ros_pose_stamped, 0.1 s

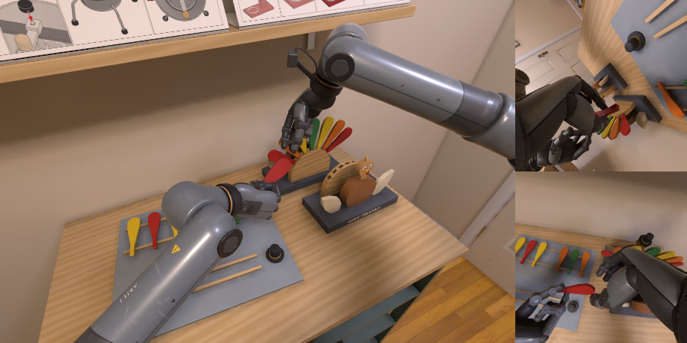R 627 -107 266, -35 44 -83, 88 -15 -45, 37, tips 17 20 124, 26 74 125, 6 73 125, -13 41 66. L 591 -18 193, 86 -43 -28, 51 75 41, 1, tips 15 -33 123, 24 -57 124, 6 -45 63, -13 -42 57. Camera 195 109 592, 73 -22 -64, -33 -94 -5
right_pose: {position: {x: 0.6265, y: -0.1073, z: 0.2663}, orientation: {x: -0.758, y: -0.583, z: 0.006, w: 0.292}}
right_gripper: {position: 0.0368}
right_thumb: {thumb_x: 0.0170, thumb_y: 0.0202, thumb_z: 0.1235}
right_index: {index_x: 0.0260, index_y: 0.0739, index_z: 0.1247}
right_middle: {middle_x: 0.0056, middle_y: 0.0732, middle_z: 0.1247}
right_ring: {ring_x: -0.0131, ring_y: 0.0406, ring_z: 0.0663}
left_pose: {position: {x: 0.5909, y: -0.0178, z: 0.1925}, orientation: {x: 0.351, y: 0.718, z: -0.008, w: 0.601}}
left_gripper: {position: 0.0010}
left_thumb: {thumb_x: 0.0154, thumb_y: -0.0334, thumb_z: 0.1228}
left_index: {index_x: 0.0244, index_y: -0.0569, index_z: 0.1243}
left_middle: {middle_x: 0.0056, middle_y: -0.0449, middle_z: 0.0631}
left_ring: {ring_x: -0.0135, ring_y: -0.0421, ring_z: 0.0567}

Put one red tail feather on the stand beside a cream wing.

right_pose: {position: {x: 0.6270, y: -0.1060, z: 0.2663}, orientation: {x: -0.759, y: -0.582, z: 0.005, w: 0.292}}
right_gripper: {position: 0.0371}
right_thumb: {thumb_x: 0.0169, thumb_y: 0.0203, thumb_z: 0.1235}
right_index: {index_x: 0.0260, index_y: 0.0736, index_z: 0.1245}
right_middle: {middle_x: 0.0056, middle_y: 0.0732, middle_z: 0.1246}
right_ring: {ring_x: -0.0134, ring_y: 0.0407, ring_z: 0.0658}
left_pose: {position: {x: 0.5879, y: -0.0240, z: 0.1966}, orientation: {x: 0.366, y: 0.704, z: -0.010, w: 0.609}}
left_gripper: {position: 0.0000}
left_thumb: {thumb_x: 0.0192, thumb_y: -0.0487, thumb_z: 0.1175}
left_index: {index_x: 0.0235, index_y: -0.0418, index_z: 0.1180}
left_middle: {middle_x: 0.0056, middle_y: -0.0450, middle_z: 0.0631}
left_ring: {ring_x: -0.0134, ring_y: -0.0421, ring_z: 0.0566}
